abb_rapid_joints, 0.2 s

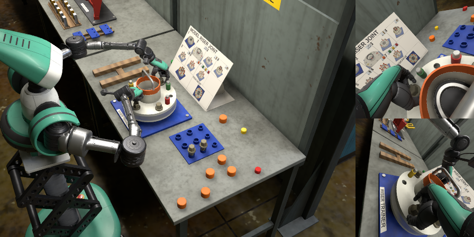R joints 84 41 -83 121 55 -57 34, 447 26 954, 12 7 -99, 62 77 13, 25, tips 15 19 124, 15 75 125, 6 43 74, -10 41 66, -21 39 60. L joints 90 34 -80 74 77 -62 22, 645 118 958, -11 -7 -99, -94 34 9, 22, tips 15 -21 124, 15 -73 126, 6 -43 74, -10 -40 67, -22 -39 60. Torso joints 249. Base. Camera -23 -1310 2220, 34 63 -70, 88 -48 -1
T_ROB_R: MoveAbsJ [83.9,41.5,-82.9,121.3,54.8,-56.6,34.3], vmax, fine, tool0;
T_ROB_R: g_MoveTo 25.5;
T_ROB_R: Set_thumb [14.6,18.8,124.0];
T_ROB_R: Set_index [15.3,75.1,124.9];
T_ROB_R: Set_middle [6.4,43.3,74.3];
T_ROB_R: Set_ring [-10.2,40.7,66.3];
T_ROB_R: Set_little [-21.1,38.7,59.6];
T_ROB_L: MoveAbsJ [89.6,34.4,-80.0,73.8,76.6,-61.9,22.0], vmax, fine, tool0;
T_ROB_L: g_MoveTo 22.4;
T_ROB_L: Set_thumb [15.0,-20.9,124.3];
T_ROB_L: Set_index [15.2,-73.4,125.5];
T_ROB_L: Set_middle [6.0,-43.1,73.6];
T_ROB_L: Set_ring [-10.0,-40.5,66.6];
T_ROB_L: Set_little [-21.6,-38.7,59.9];
Set_torso [249.3];
Set_base [0.0,0.0,0.0];

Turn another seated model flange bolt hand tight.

T_ROB_R: MoveAbsJ [84.8,45.6,-84.0,127.1,54.0,-56.7,36.8], vmax, fine, tool0;
T_ROB_R: g_MoveTo 25.3;
T_ROB_R: Set_thumb [14.6,18.6,124.0];
T_ROB_R: Set_index [15.4,75.2,124.9];
T_ROB_R: Set_middle [6.4,43.3,74.4];
T_ROB_R: Set_little [-20.9,39.1,58.8];
T_ROB_L: MoveAbsJ [90.3,28.3,-79.7,65.7,77.0,-61.9,19.7], vmax, fine, tool0;
T_ROB_L: g_MoveTo 22.0;
T_ROB_L: Set_thumb [15.2,-21.5,124.5];
T_ROB_L: Set_index [15.2,-73.2,125.6];
T_ROB_L: Set_middle [5.9,-43.4,73.7];
T_ROB_L: Set_ring [-10.0,-40.6,66.5];
T_ROB_L: Set_little [-21.4,-38.7,60.0];
Set_torso [248.2];
Set_base [-0.1,0.1,0.0];
